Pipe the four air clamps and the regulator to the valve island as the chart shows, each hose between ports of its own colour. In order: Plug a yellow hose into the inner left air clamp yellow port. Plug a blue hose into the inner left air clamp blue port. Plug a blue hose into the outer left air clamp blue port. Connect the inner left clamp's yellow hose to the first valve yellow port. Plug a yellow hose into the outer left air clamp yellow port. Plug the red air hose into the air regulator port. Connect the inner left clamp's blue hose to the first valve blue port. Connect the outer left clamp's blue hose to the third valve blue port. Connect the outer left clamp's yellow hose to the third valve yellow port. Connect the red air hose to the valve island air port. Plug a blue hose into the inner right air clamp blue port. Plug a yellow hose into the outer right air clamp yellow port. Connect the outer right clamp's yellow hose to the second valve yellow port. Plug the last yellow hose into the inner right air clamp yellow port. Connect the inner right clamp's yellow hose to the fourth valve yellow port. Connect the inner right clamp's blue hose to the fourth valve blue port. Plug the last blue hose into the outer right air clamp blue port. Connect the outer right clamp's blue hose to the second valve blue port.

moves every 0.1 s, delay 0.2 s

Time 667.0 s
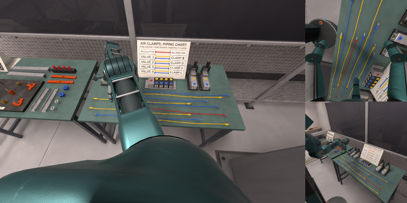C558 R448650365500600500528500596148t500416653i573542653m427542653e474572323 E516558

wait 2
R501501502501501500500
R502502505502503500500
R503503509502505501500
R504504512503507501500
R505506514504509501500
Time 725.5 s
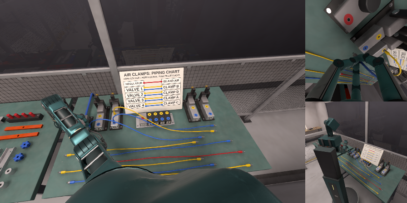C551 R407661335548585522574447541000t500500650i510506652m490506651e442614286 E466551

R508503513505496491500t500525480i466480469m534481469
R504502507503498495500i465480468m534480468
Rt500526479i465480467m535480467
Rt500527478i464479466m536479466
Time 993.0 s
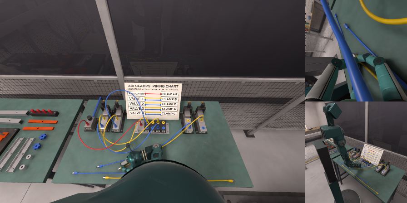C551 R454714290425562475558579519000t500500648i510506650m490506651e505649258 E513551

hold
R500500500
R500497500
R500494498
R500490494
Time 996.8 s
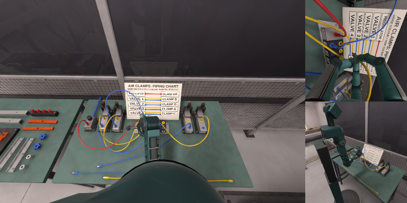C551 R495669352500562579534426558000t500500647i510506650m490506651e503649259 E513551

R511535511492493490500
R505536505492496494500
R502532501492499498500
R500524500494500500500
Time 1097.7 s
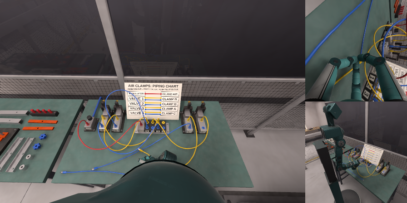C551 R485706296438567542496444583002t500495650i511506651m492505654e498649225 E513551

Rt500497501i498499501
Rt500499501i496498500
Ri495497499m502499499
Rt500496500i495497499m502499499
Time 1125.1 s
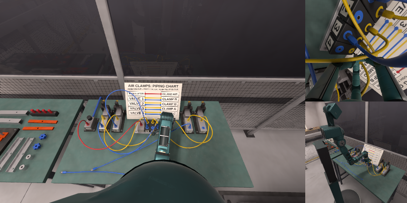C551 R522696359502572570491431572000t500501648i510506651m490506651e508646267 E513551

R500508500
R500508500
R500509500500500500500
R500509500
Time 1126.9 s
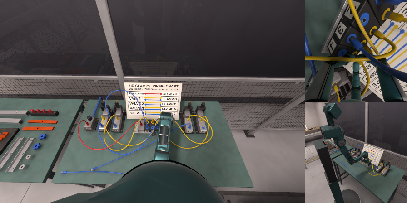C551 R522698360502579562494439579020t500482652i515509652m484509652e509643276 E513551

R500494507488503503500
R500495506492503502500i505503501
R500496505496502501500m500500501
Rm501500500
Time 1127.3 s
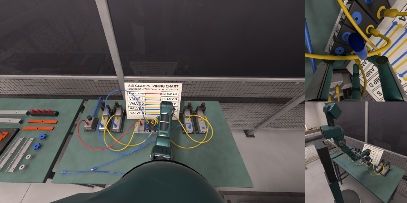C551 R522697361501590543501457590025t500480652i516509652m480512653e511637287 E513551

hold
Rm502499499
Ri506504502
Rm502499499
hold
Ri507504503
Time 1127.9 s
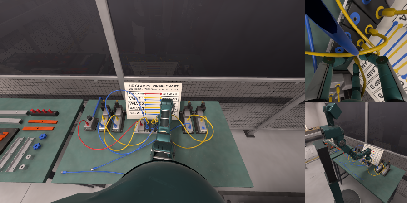C551 R522696361501591542502458591024t500480652i517510653m483510652e511636288 E513551

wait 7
Ri505503501
hold
hold
hold
Rm500500501
hold
hold
R500498504
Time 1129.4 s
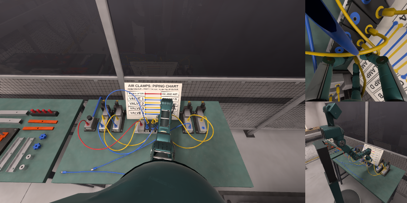C551 R522696361501591542502458591023t500480652i517510653m483510653e511636288 E513551

R500497505
hold
hold
Rm500500499
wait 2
Rt500503500i500500501m503498500
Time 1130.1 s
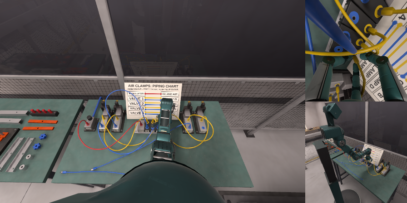C551 R522696362501591542502458591023t500480652i517510653m484509653e511636289 E513551

Rt500505500i496498500m499500500
Rt500505500
Rt500505500i496498500
Rt500505500i496498500
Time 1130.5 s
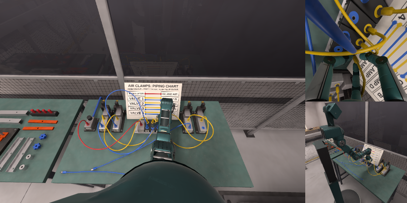C551 R522696362501591542502458591018t500483652i515508652m484509652e511636289 E513551

Rt500505500i496498500
Rt500499500i496498500
Ri496498500
Ri496497500
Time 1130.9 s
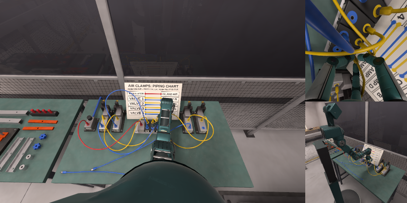C551 R522696362501591542502458591013t500487653i510506652m483510652e511636289 E513551

Rt500509496i491495495m509495496
Rt500520490i480489485m520488488
Rt500523487i476486480m525486484
Rt500524486i474485478m527484481
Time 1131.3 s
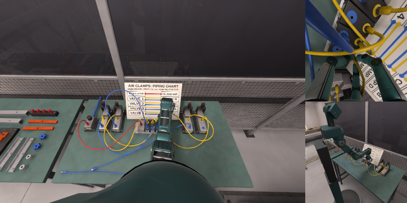C551 R522695362501591542502458591010t500487652i507504652m484509652e511636289 E513551

Rt500526483i471483474m530482477
Rt500528481i469482470m533481473
Rt500531478i466480465m536479469
hold
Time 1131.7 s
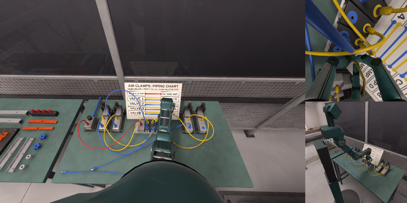C551 R522696362501591542502458591007t500490651i506503651m485509651e511636289 E513551

R500502501
R501504502500500500500i467481466
R501509502
R501513502
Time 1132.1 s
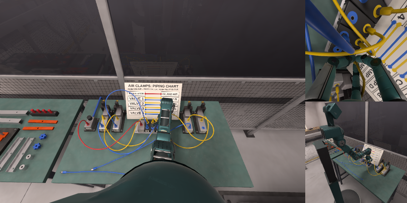C551 R522696363501591542502458591006t500491651i505503651m485509651e511636290 E513551

R500516503
R500517504
R500517504
hold
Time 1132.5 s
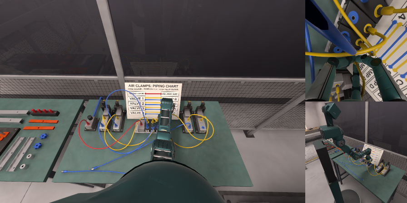C551 R522697365502590543502457590006t500492650i505503650m484509651e511635292 E513551

hold
Rt500527482i468482469m537479470
Rt500517489i478487481m529483480
Rt500500499i497499496m513493495
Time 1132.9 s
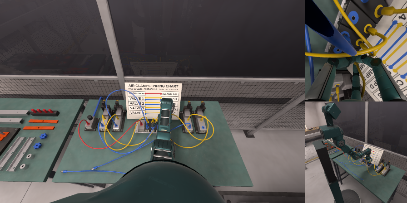C551 R522697364502590543502457590005t500492649i505503650m483510652e511635292 E513551

Rt500489503i511506502m501500500
Rt500486504i513507503m500500501
Rt500483506i514508504
Rt500480509i511506503
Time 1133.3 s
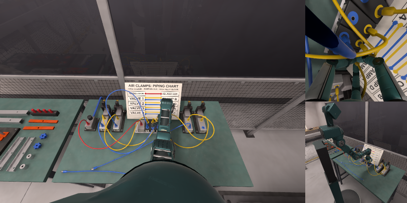C551 R522698364501591543502457590012t500493645i513508651m482510653e511635291 E513551

R501510502t500477510i509505502
R501509502t500475511
R501507501t500472512m501499499
R500505500t500470512i505503502
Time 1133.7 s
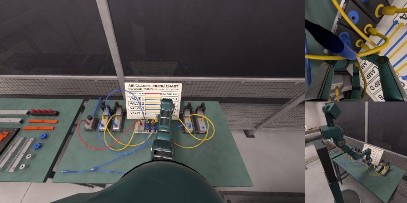C551 R522697364501590543502457590017t500491645i518511652m482510653e511635291 E513551

R500505499t500487507i498499499m505497498
R500501500t500507497i490494496m508495496
R500499498t500514495i489494495m509495496
R499497498t500511496i491495496m508496496
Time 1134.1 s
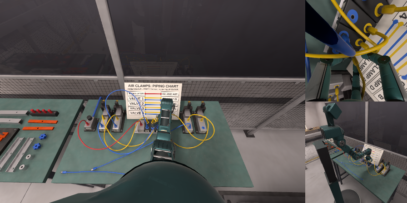C551 R522697362501591542502458591020t500479652i516509651m487508651e511636289 E513551

R499496498t500499501i503502502m494504502
Rt500496502i505503503m491505503
R500499500t500495502i505503503m490506504
Rt500498501i504502503m493504503
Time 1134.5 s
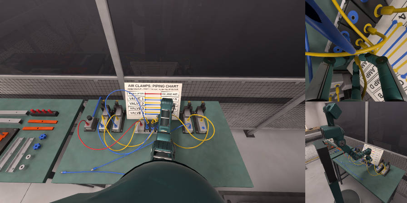C551 R522696362501591542502458591021t500481652i516509652m484509652e511636289 E513551

hold
Rt500501500
Rm501499499
Ri501501500m503498499
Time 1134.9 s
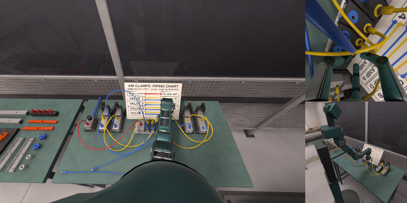C551 R522696362501591542502458591028t500480653i518511654m479512654e511636289 E513551

hold
Ri501500499
hold
hold
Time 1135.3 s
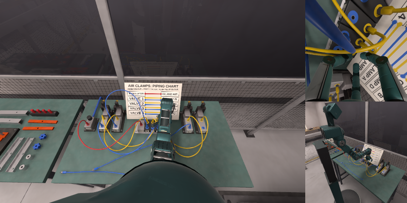C551 R522696362501591542502458591025t500480653i518510653m482510653e511636289 E513551

Ri501500500
Rt500505500i496498500m505497500
R499499500i496497500
Rt500505500i495497500m505497500
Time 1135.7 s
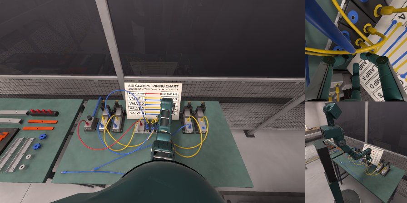C551 R522696362501591542502458591023t500481653i517510653m483510653e511636289 E513551

Rt500505500i495497500m506497500
Rt500505500i495497500m505497500
Rt500505500i495497500m506497500
Rt500505500i495497500m506497500
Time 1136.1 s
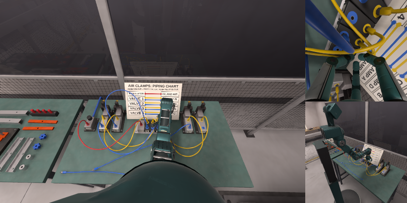C551 R522696362501591542502458591009t500488653i511507653m489506653e511636289 E513551

Rt500505500i495497500m506497500
Rt500506500i495497500m506497499
Rt500505498i494496497m507496496
Rt500506497i493496496
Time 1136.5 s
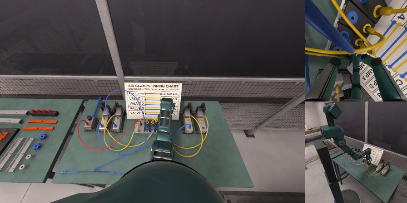C551 R522696362501591542502458591000t500492654i508504654m493504655e511636289 E513551

Rt500505498i495497497m505497497
R500501500t500506497i493496496m507496496
R500503500
R500506500i494496497
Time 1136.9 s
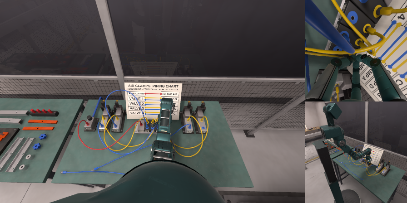C551 R522696362501591542502458591000t500493654i507504654m493504654e511636289 E513551

R500509501
R500509501i493496496
R500508501
R500506501t500516491i480488486m521488486
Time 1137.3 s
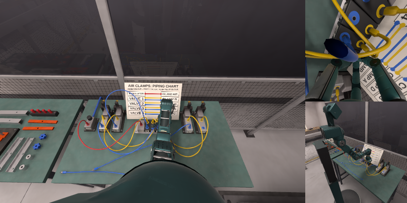C551 R522699362501591542502458591000t500493653i507504654m493504654e511636289 E513551

Rt500527482i467481471m534480470
R500503500t500534474i460477459m541476457
Rm540477458
Rt500533475
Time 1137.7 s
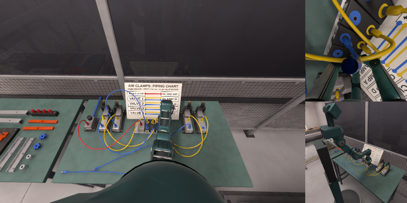C551 R522700363501591542502458591000t500494653i506503653m495503653e511635290 E513551

Ri462478460
Rt500525481i468482470m533481469
Rt500507493i488493489m513493488
Rt500489499i508504498m492504498
Rt500486501i512507500m488507500
Ri514508501m489506501
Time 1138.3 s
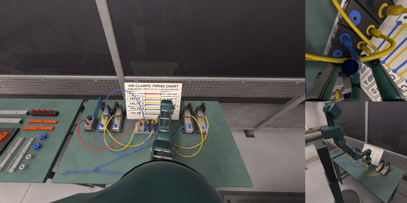C551 R522700363501591542502458591000t500492651i506504651m494504652e511635289 E513551

Rt500489503i513508502
Rt500489504i511506502
Rt500488504
R499501499t500487505
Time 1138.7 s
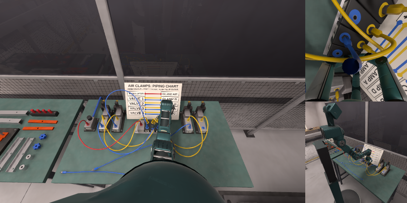C551 R522700363501591542502458591018t500487649i517510651m483510653e511635289 E513551

R499501499t500486505
R499499498t500486505
R499498498t500486505i502501501
R499497498t500488505i501500501
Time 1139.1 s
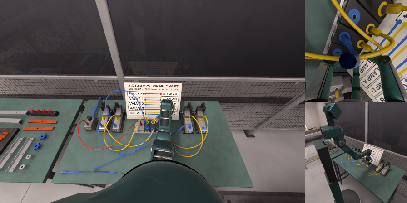C551 R522699363501591543502457590024t500483650i521512652m483510653e511635289 E513551

R499496498t500489504i499500501
R499496498t500492503i498499501
R499496498t500496501i497498500
R500496499t500499500
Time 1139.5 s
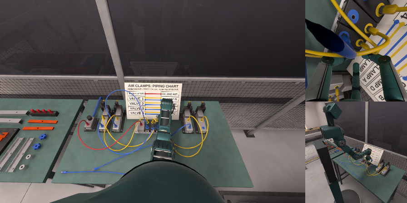C551 R522697362501591542502458591031t500473655i521512654m483510653e511636289 E513551

R500497500t500504499i497498499
R500498500t500508498
Rt500508498
Rt500505498
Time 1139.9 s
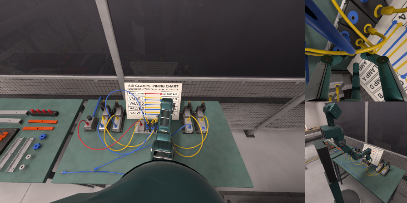C551 R522696362501591542502458591028t500475655i518510653m483510653e511636289 E513551

hold
Rt500501499
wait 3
R500497499502500500500t500499500i501501500m499501500
R500495499504500500500
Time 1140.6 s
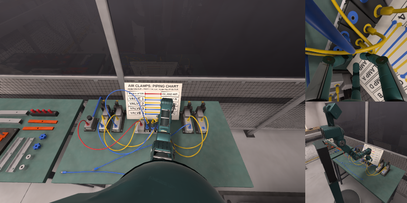C551 R522696362501591542502458591024t500480652i517510653m483510653e511636289 E513551

R500491497508500499500
R500488496511499498500
R500484494512499498500
R500481492512500498500
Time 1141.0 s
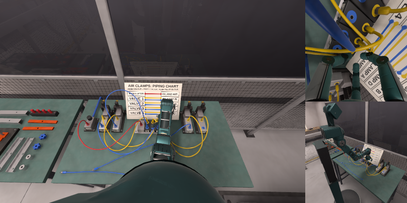C551 R522693361502587550501450587026t500479652i518511653m482510653e510640282 E513551

R500479491512500498500
R500477490512499497500
R500476488512499497500
R499476487511500498500
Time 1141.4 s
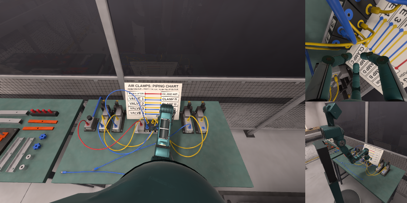C551 R522684358504576564499436577026t500479652i519511653m482511653e508645270 E513551

R499476485511500497500
R499476484511499497500
R499476485511499497500
R500477486510500497500
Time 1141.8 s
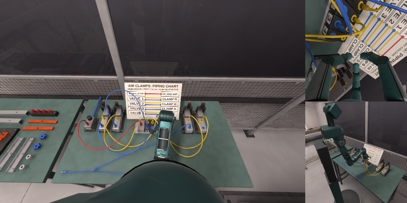C551 R521673353507564576495424565026t500479652i519511653m482511653e506649259 E513551

R500483489507500498500
R500490493505500499500
R500495497
hold
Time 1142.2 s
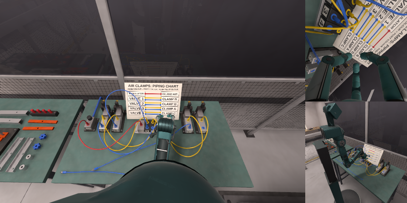C551 R521664348509554584492417555026t500479652i519511653m482511653e505650251 E513551

R500500501
hold
hold
hold
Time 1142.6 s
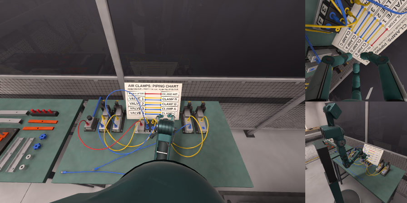C551 R521663347509553584492416553026t500479652i519511653m482511653e505650251 E513551

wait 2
R507500499
R515499498
R527497496
R537496494
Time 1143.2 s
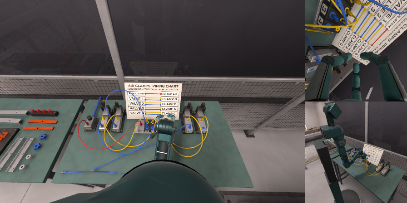C551 R525663347509553584492416553026t500479652i519511653m482511653e506650251 E513551

R544495493
R545495493
R543495493
R540496493
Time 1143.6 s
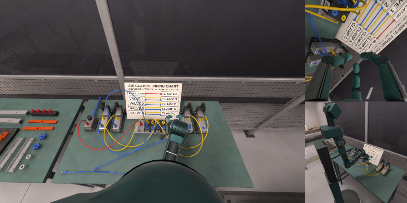C551 R539661344508553585492416553026t500479652i519511653m482511653e510649254 E513551

R531497495500500499500
R520498497
R509498498
R502500499
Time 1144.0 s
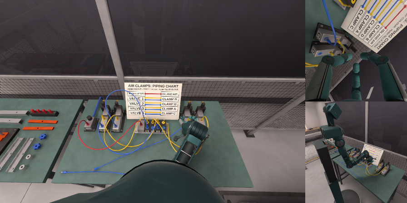C551 R555660341508553585491416553026t500479652i519511653m482511653e515648257 E513551

hold
hold
hold
hold
